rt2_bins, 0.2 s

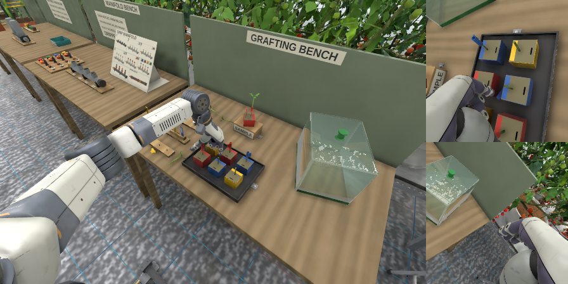R 393 -517 411, 0 0 -100, 100 0 0, 96, tips 15 -12 123, 21 106 124, 4 106 125, -13 107 122, -28 104 102. L 628 176 95, -12 32 -94, -33 88 34, 71, tips 15 13 123, 15 -104 124, 6 -43 74, -10 -40 66, -22 -39 59. Base. Head 15 45. Camera 129 21 665, 68 18 -71, 26 -97 0

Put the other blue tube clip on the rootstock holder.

0 128 128 128 128 128 128 0 128 128 128 128 128 128 128 128 128 128 128 128 128 128 128 128 128 125 128 128 128 67 128 128 128 128 128 128 128 128 128 128 128 128 128 128 128 128 128 128 128 128
